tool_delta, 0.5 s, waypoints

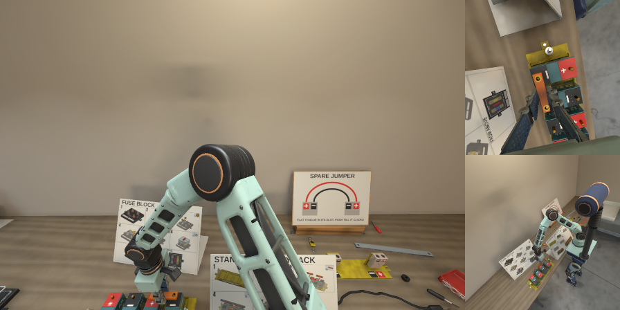R -247 688 277, 0 100 0, 0 0 -100, 19. Base. Camera 797, 0 44 90, 100 0 0

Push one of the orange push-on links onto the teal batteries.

R500500512500500500490 B500500500
